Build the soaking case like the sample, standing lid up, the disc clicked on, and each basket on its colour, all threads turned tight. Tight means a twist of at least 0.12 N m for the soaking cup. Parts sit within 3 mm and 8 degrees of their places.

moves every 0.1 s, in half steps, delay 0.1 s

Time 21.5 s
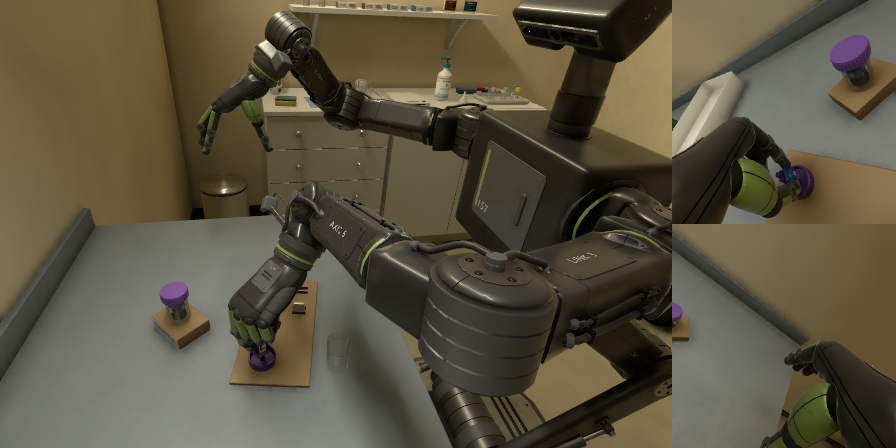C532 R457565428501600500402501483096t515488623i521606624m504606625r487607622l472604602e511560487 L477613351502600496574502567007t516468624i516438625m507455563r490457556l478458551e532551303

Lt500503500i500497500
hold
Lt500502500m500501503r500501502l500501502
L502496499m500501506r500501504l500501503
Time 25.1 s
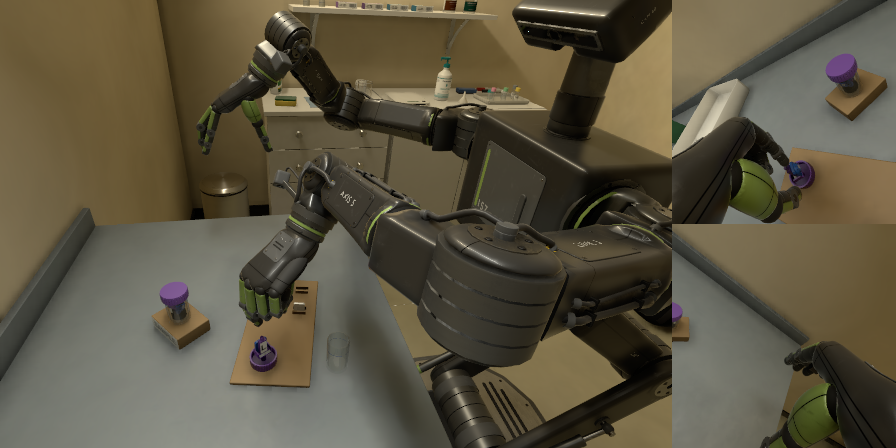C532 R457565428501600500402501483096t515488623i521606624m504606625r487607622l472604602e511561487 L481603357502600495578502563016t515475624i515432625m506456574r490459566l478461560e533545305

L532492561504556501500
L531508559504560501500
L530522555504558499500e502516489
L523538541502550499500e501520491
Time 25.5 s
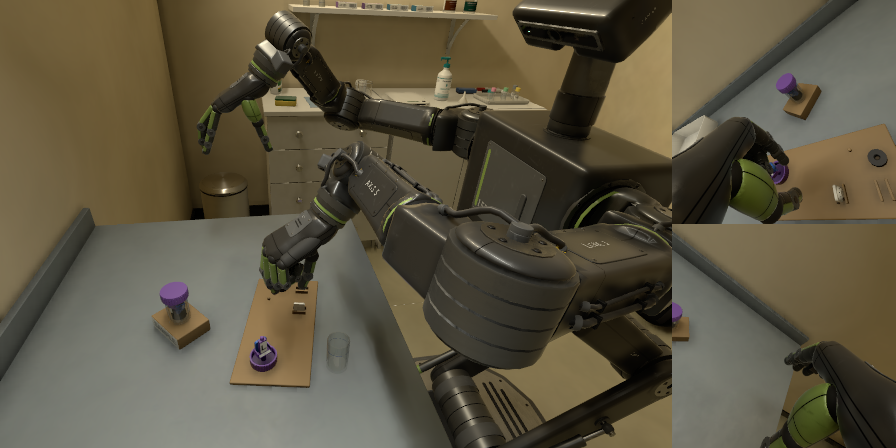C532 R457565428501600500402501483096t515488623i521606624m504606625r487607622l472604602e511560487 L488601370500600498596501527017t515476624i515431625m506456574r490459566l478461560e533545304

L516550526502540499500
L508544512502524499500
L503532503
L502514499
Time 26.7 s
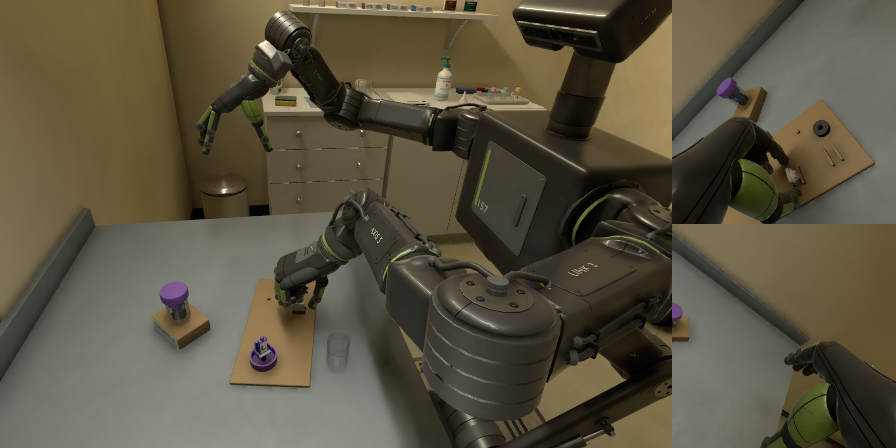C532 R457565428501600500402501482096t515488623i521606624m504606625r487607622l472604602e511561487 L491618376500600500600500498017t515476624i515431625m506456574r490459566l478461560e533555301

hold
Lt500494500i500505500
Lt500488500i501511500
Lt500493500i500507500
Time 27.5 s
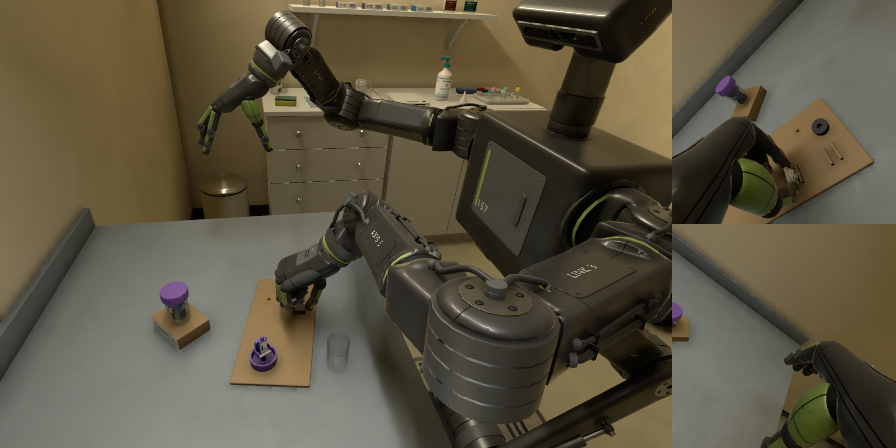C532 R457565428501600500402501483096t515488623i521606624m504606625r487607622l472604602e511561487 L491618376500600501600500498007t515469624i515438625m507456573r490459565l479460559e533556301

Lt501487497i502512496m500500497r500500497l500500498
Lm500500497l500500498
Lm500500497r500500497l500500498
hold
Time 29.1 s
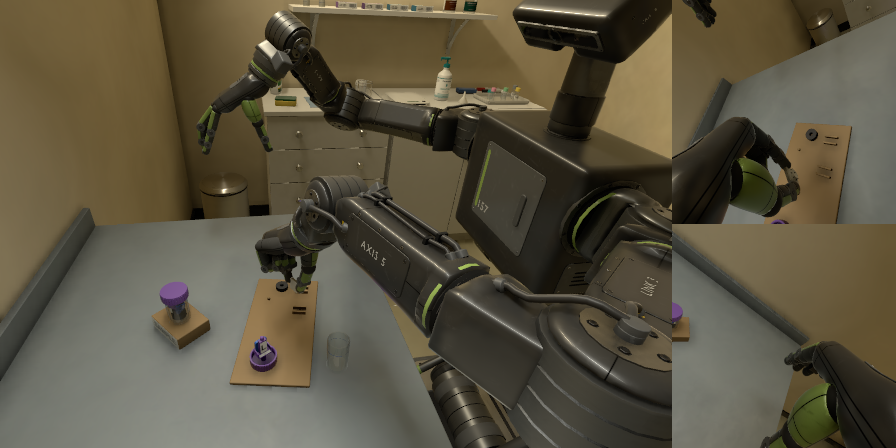C532 R457565428501600500402501482096t515488623i521606624m504606625r487607622l472604602e511561487 L489600370500600500563500422007t515468624i516438625m507455562r490458556l478458551e545550287

L490496465500570500500
L492498467500570500500
L493500469500568500500
L492500467498568501500e471514532
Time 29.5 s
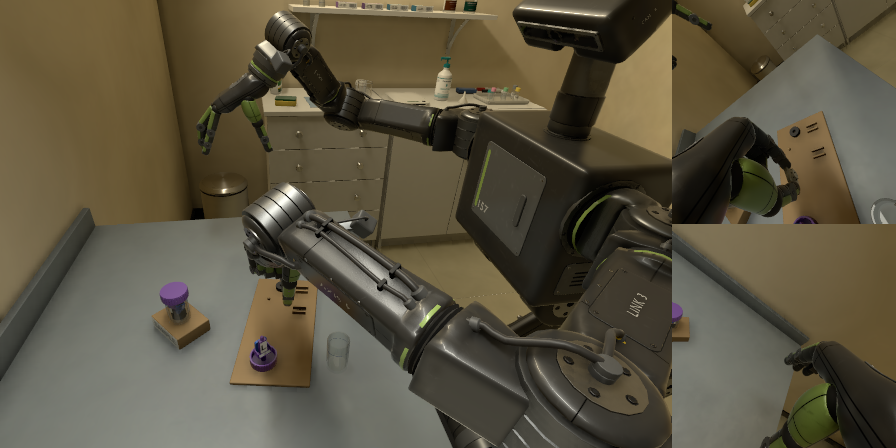C532 R457565428501600500402501482096t515488623i521606624m504606625r487607622l472604602e511561487 L486600363501600501517501401007t515468624i516438625m507455562r490458556l478458551e543557288

L490498465498570501500e469504539
L490498465499570503500e465502544
L489502464498568501500e463502551
L488506460498566501500e461500556
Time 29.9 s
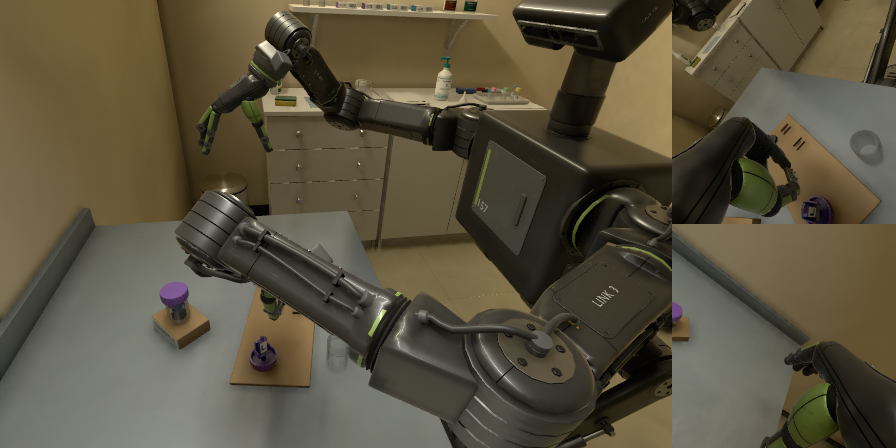C532 R457565428501600500402501483096t515488623i521606624m504606625r487607622l472604602e511560487 L484600356500600501472501404007t515468624i516438625m507455562r490458556l478458551e537560295

L489514462498564501500e465500557
L489524470498558501500
L491528482498546501500
L497530492496526501500
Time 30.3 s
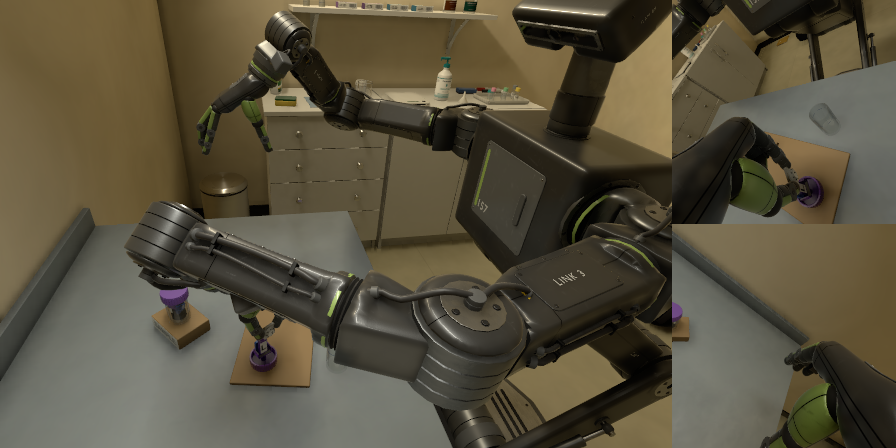C532 R457565428501600500402501483096t515488623i521606624m504606625r487607622l472604602e511560487 L481603348500600501432501427007t515468624i516438625m507455562r490458556l478458551e530560306

L499526498496510501500
L500514500498504501500
hold
L502500499
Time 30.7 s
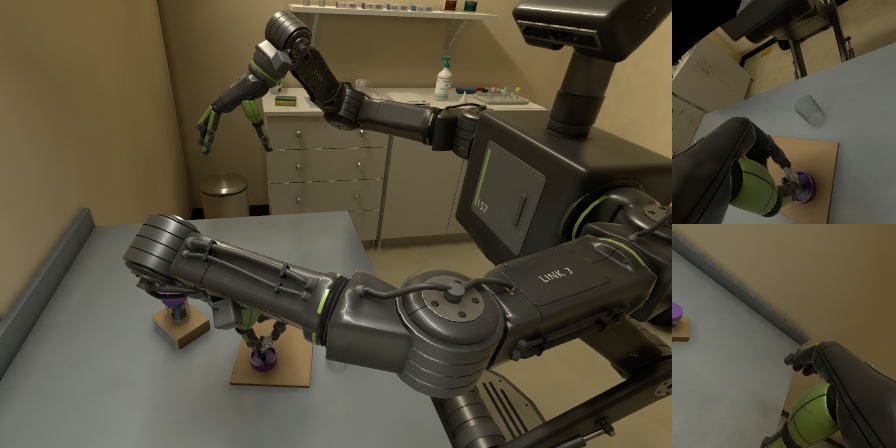C532 R457565428501600500402501482096t515488623i521606624m504606625r487607622l472604602e511560487 L480609348500600500423500436007t515468624i516438625m507455562r490458556l478458551e528562310

hold
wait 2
L502500499500496500500
L501502502501492502500
L501506502503492501500
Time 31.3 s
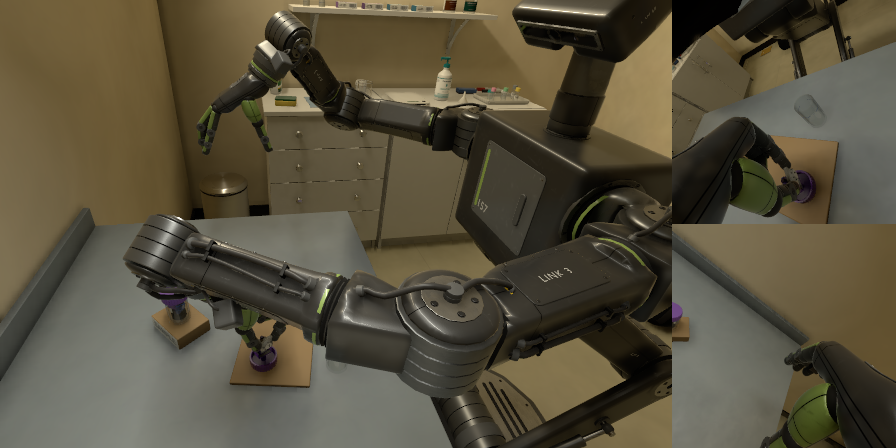C532 R457565428501600500402501483096t515488623i521606624m504606625r487607622l472604602e511560487 L480609348500600500423500436007t515468624i516438625m507455562r490458556l478458551e528562310

L501506502
L501508502
L501508502
L500508500
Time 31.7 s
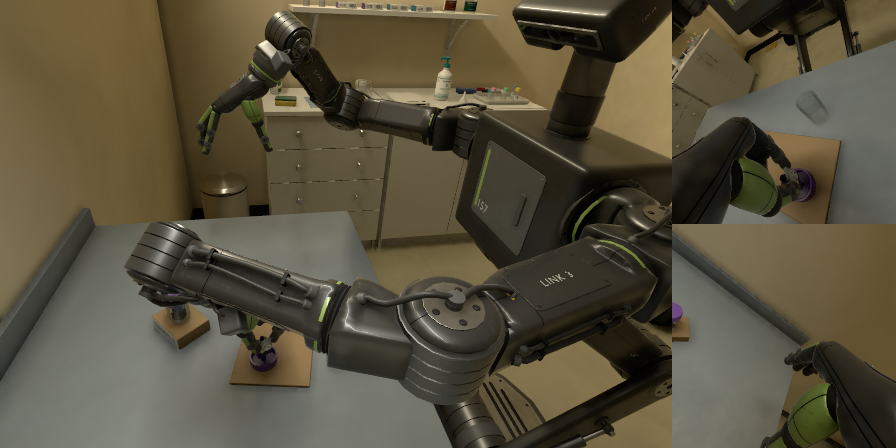C532 R457565428501600500402501483096t515488623i521606624m504606625r487607622l472604602e511560487 L480611348500600501426501433007t515468624i516438625m507455562r490458556l478458551e528564310

L500506500
L503504501
L503504501
L502502499
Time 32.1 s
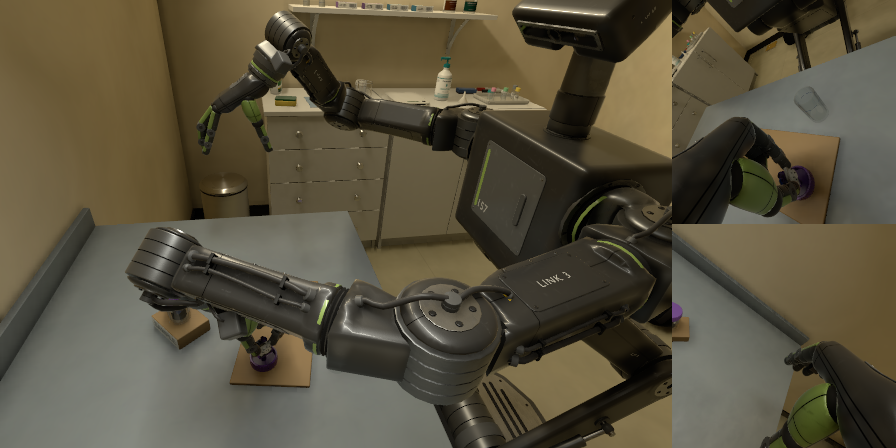C532 R457565428501600500402501483096t515488623i521606624m504606625r487607622l472604602e511560487 L480612349500600501426501433007t515468624i516438625m507455562r490458556l478458551e528565310

L502500499
hold
hold
hold
Lt501490497i501509497
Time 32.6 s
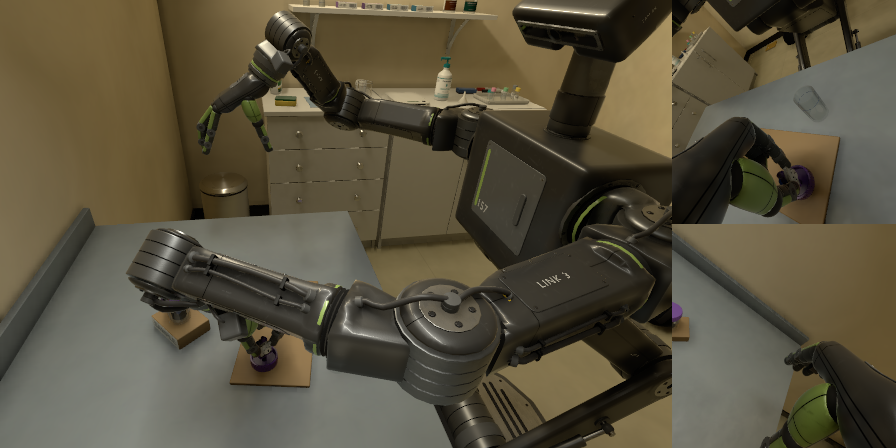C532 R457565428501600500402501483096t515488623i521606624m504606625r487607622l472604602e511560487 L480613349500600501426501433007t515468624i516438625m507455562r490458556l478458551e528565310

Lt500497499i500503499
L502498499t500501500i500499500
Lt500503500i500497500
Lt500504500i500496500
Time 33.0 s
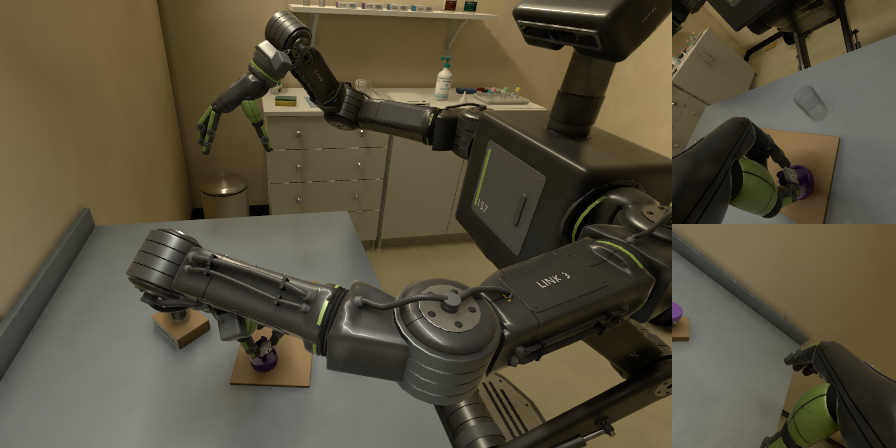C532 R457565428501600500402501483096t515488623i521606624m504606625r487607622l472604602e511560487 L480613349500600501426501433009t515469624i515436625m507455562r490458556l478458551e528565310

hold
Li500499500m500501504r500501502l500501501
Lt500501500m500501506r500501504l501502505
Lm500500506l500501503
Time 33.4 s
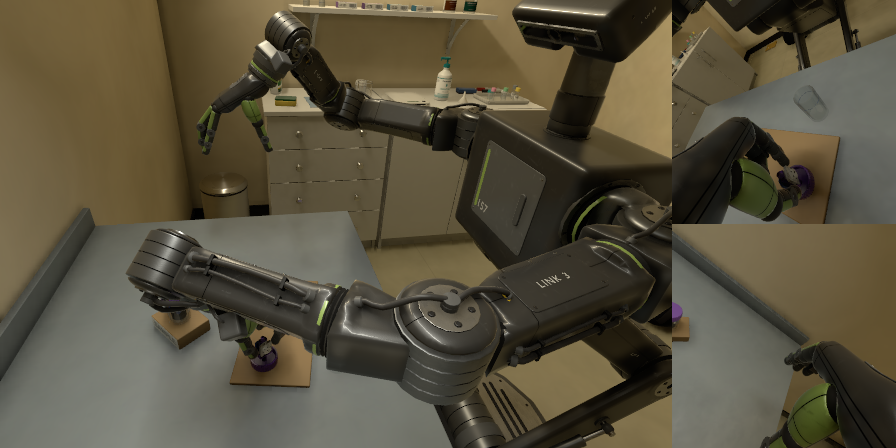C532 R457565428501600500402501482096t515488623i521606624m504606625r487607622l472604602e511560487 L480613349500600501426501433013t515473624i515433625m507456565r490458557l478459552e528565310

Lm500502505r500501506l501502503
L502494499m500502504l501502503
L502486499m499500505r500501505
L502480499r500500502
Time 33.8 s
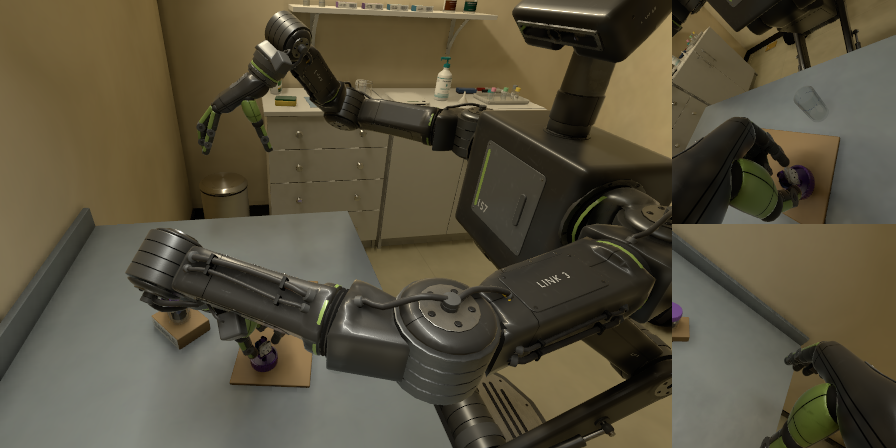C532 R457565428501600500402501482096t515488623i521606624m504606625r487607622l472604602e511560487 L479613349500600501426501433013t515473624i515433625m507458571r491460563l479461556e528565310

L499480492m500499502l500500501
L496482482r500500501
L491490480l500499501
L490498482
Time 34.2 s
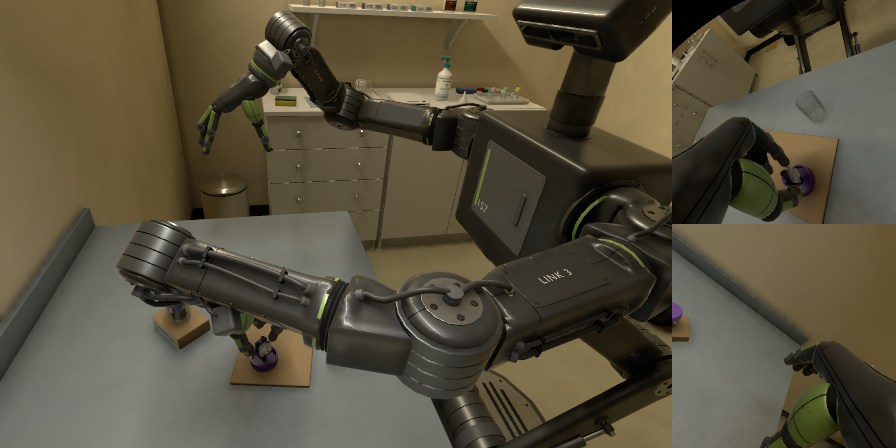C532 R457565428501600500402501483096t515488623i521606624m504606625r487607622l472604602e511560487 L478609346500600501426501433013t515473624i515433625m507457574r491460566l479462558e528563310

L494506489l500499501
L501512497l500500501
L503516503
L503520501i499499501
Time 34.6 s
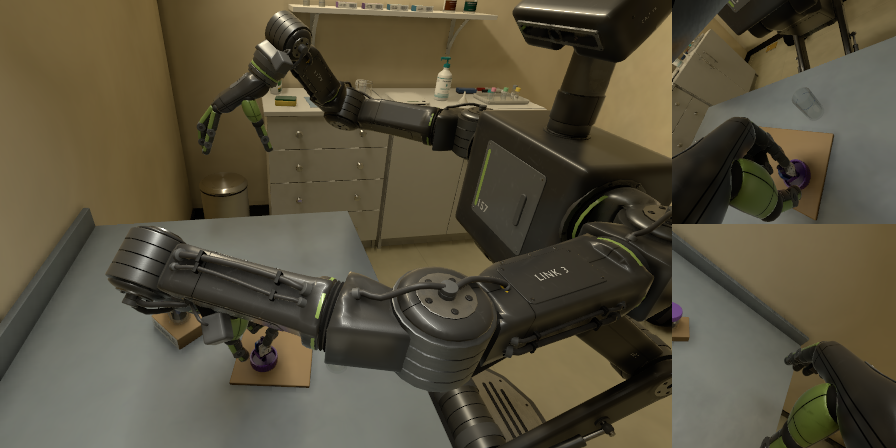C532 R457565428501600500402501483096t515488623i521606624m504606625r487607622l472604602e511560487 L477609345500600501426501433013t515473624i515434625m507457574r491460566l479461559e527563312

L500524500i499498501
L497526499498498501500i499496501
L494528496i499494502
L494526494
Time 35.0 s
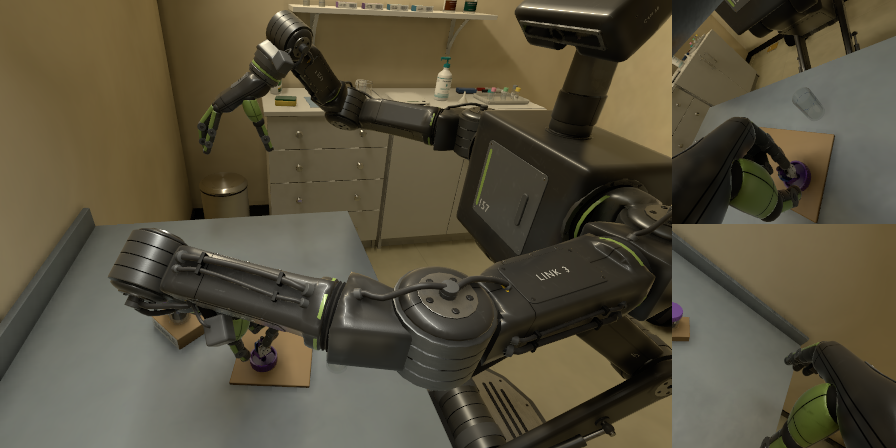C532 R458565428501600500402501483096t515488623i521606624m504606625r487607622l472604602e511561487 L478610345500600502426502433011t515473624i515437624m507457574r491460566l479461560e527564313

L491526493i499493502
L491526493i499493502
L494528494
L494526496i499495502
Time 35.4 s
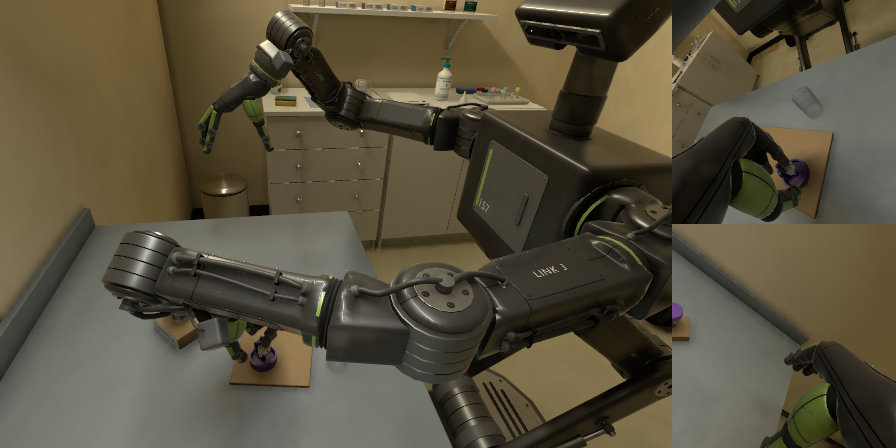C532 R458565428501600500402501482096t515488623i521606624m504606625r487607622l472604602e511561486 L477610344501600503426502433013t515473624i515433625m507457574r491460566l479461560e526564314

L497518499
L503510501e501498491
L503498501e504488488
L504488499e503486490
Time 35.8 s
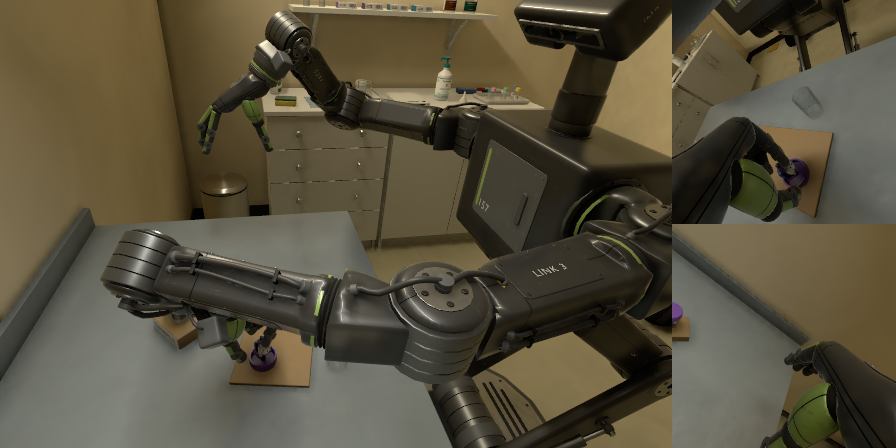C532 R457565428501600500402501482096t515488623i521606624m504606625r487607622l472604602e511560487 L476609344501600502426502433014t515473624i515432626m507457574r491460566l479461560e527563314

L504486501e502492495
Li500501499e501498497
Li500503499
Li500503499
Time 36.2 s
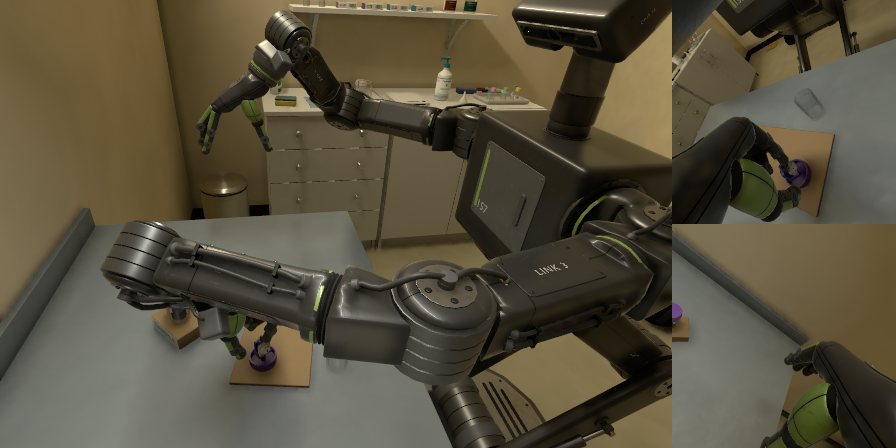C532 R457565428501600500402501483096t515488623i521606624m504606625r487607622l472604602e511560487 L477608344500600501426501432015t515473624i515431626m507457574r491460566l479461560e527561313

hold
Lt500504501i500496501
Lt500516502i500483502
Lt500529501i500470500
Lt500532498i500469497
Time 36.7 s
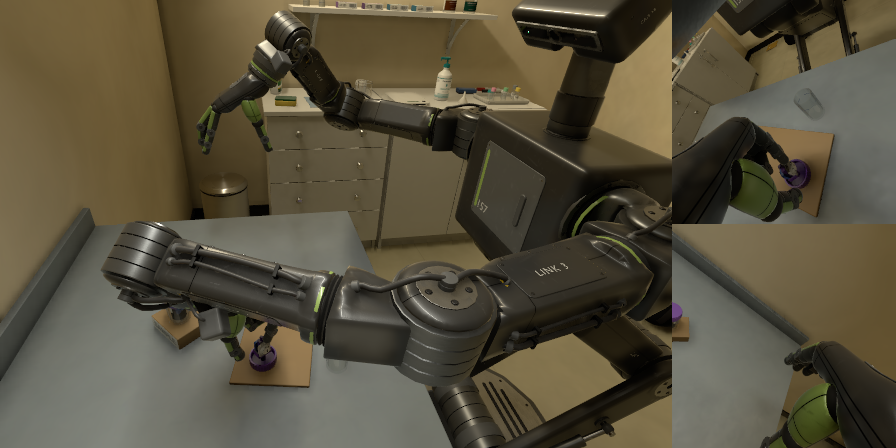C532 R457565428501600500402501483096t515488623i521606624m504606625r487607622l472604602e511561487 L477608344500600501426501432018t515476625i515429627m507457574r491460566l479461560e527561312

Lt501523496i501480496
hold
hold
hold
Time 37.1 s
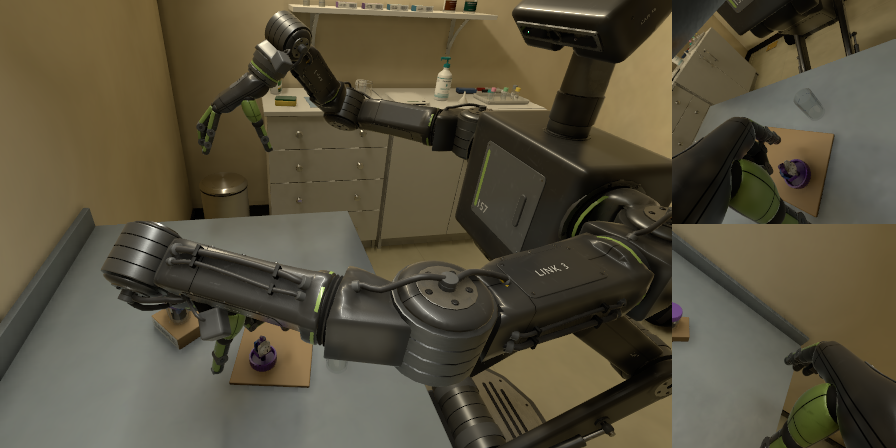C532 R457565428501600500402501483096t515488623i521606624m504606625r487607622l472604602e511561487 L477608344500600501426501432070t515511623i515395624m507457574r491460566l479461560e527561312

hold
hold
L503484501t500489502i500506502
L503472508500498500500t500484501i500512502
L506472530500490500500t500484497i500512501
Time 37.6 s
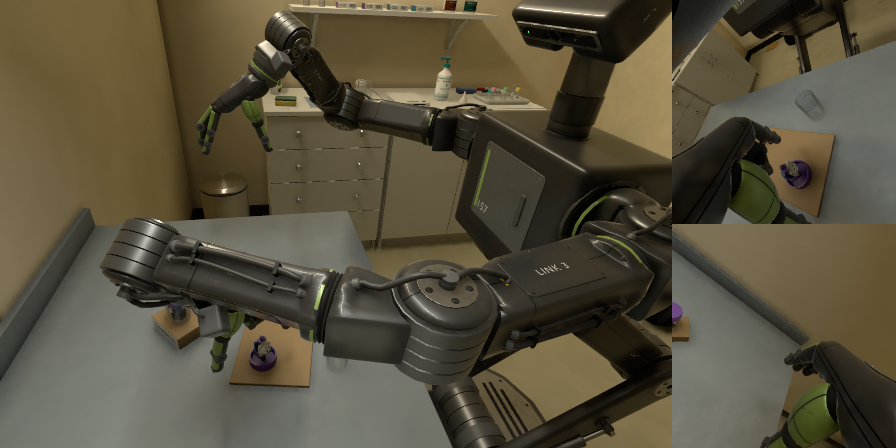C532 R457565428501600500402501483096t515488623i521606624m504606625r487607622l472604602e511561487 L476606344500600501426501432064t516506624i515398625m507457574r491460566l479461560e527561313

L508482552500482500500t499488491i499511496
L509488567502474499500t500488483i499510490
L508492578502468499500t501490486i501513483e504504494
L510496583502464499500t501489491i502511486e504500494
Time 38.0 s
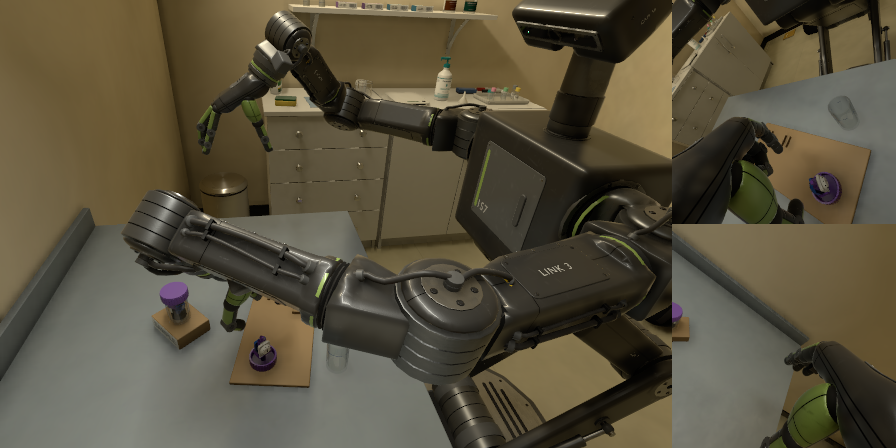C532 R457565428501600500402501483096t515488623i521606624m504606625r487607622l472604602e511561487 L477603354500600501435501424039t516489615i515414621m507457574r491460566l479461560e527560312

L511498585502460499500t501491497i502510492
L511500585502456499500t500495499i500503498
L509500584503456501500t500498500i500505500
L508508582503458501500
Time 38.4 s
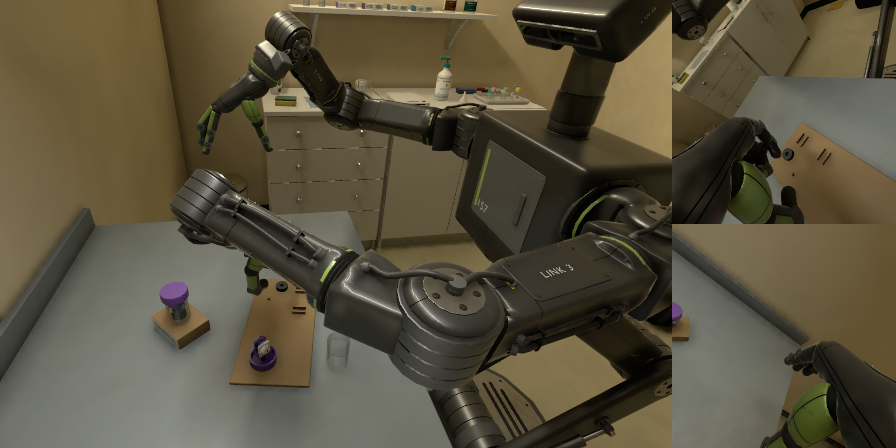C532 R457565428501600500402501483096t515488623i521606624m504606625r487607622l472604602e511560487 L479602373501600501460501408021t517478606i517427607m507457574r491460566l479461560e528561311

L508518578504458501500e498504501
L508534563504462501500i500500501e500504500
L506548547503468501500i501503499r499500499l500500499e499514503
L505556526501474502500t500499500i500501500r499500500l501500500
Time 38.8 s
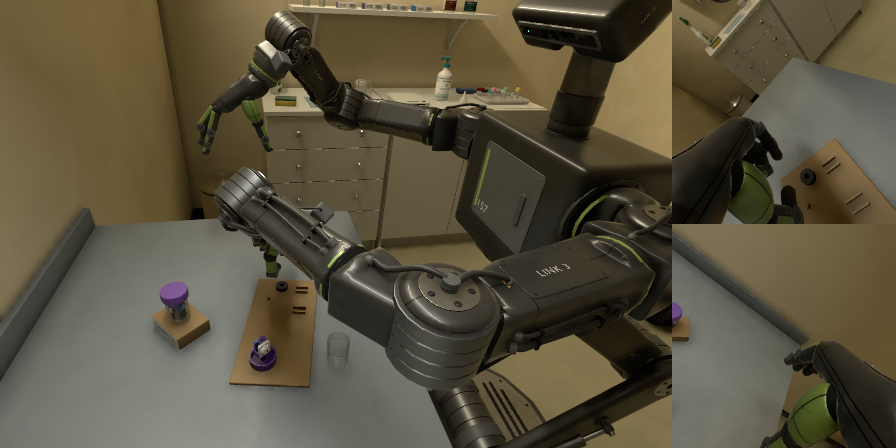C532 R457565428501600500402501482096t515488623i521606624m504606625r487607622l472604602e511561487 L481608391500600502492502400019t517477606i517430608m507457574r491460566l479461560e528561311

L503556509501480502500i500499500l500500501
L502544499i499499500l500500501
L501528497502496499500i500499500
L501514497
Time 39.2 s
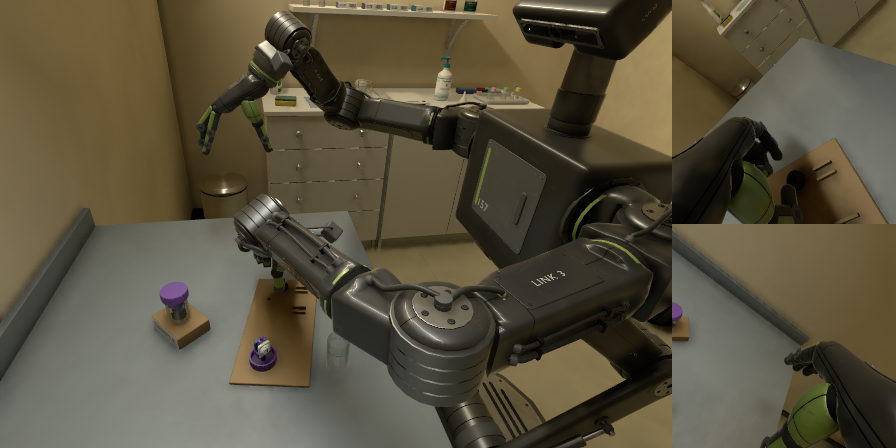C532 R457565428501600500402501483096t515488623i521606624m504606625r487607622l472604602e511560487 L481619393500600503504503400018t517476606i517430608m507457574r490460566l479461560e528566311

hold
hold
hold
L501508497
L501516497
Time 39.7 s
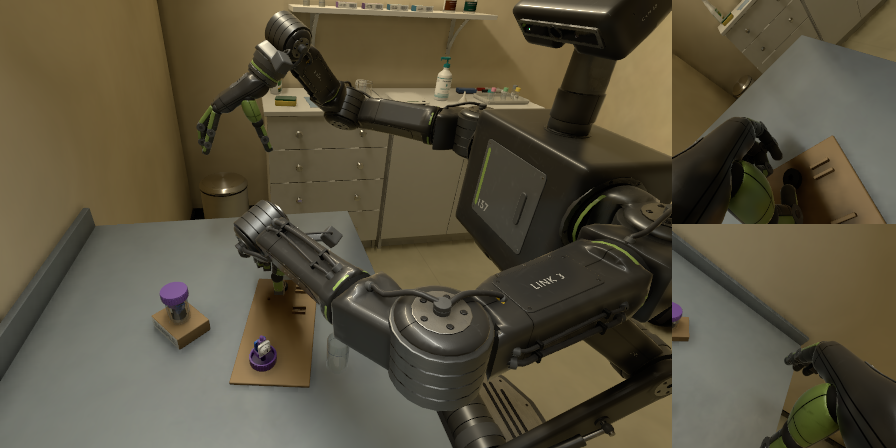C532 R457565428501600500402501483096t515488623i521606624m504606625r487607622l472604602e511560487 L481620393500600503504503400018t517476606i517430608m507457574r490460566l479461560e528568311

L501520497
L501516497499500503500
L502514499
L502510499
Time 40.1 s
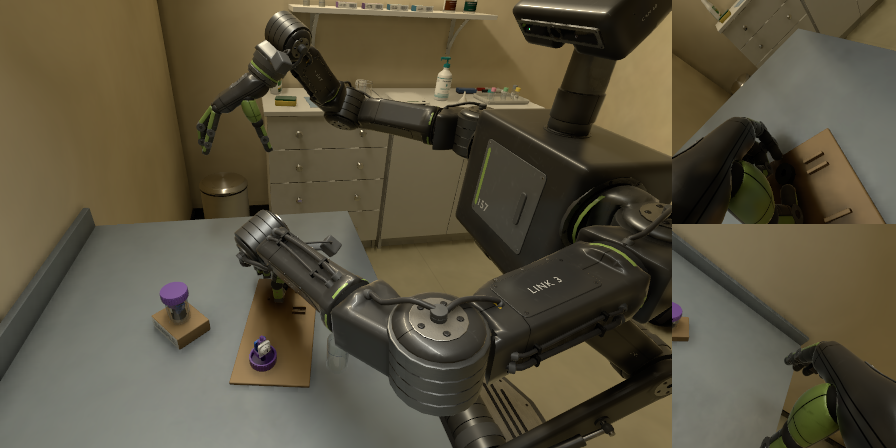C532 R457565428501600500402501483096t515488623i521606624m504606625r487607622l472604602e511560487 L481624393499600503504503400018t517476606i517430608m507457574r490460566l479461560e528570311

L502506499
hold
Lt501494500i501506500
Lt501488500i501512500
hold
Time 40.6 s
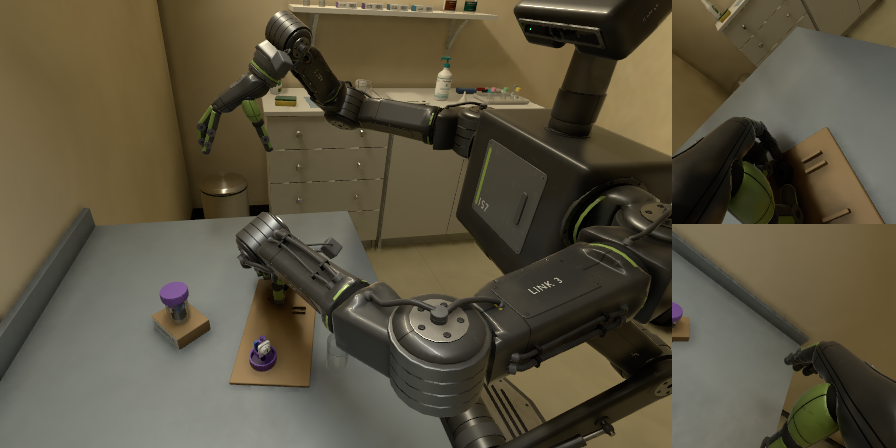C532 R457565428501600500402501483096t515488623i521606624m504606625r487607622l472604602e511560487 L481625393499600503504503400017t517476606i517431607m507457574r490460566l479461560e528570311

Li500505500
Lt500503499i500501499r500500499l500500499
Lt500501498i501503498m500500498r500500497l500500498
Lt500498498i501505497m500500497l501500497
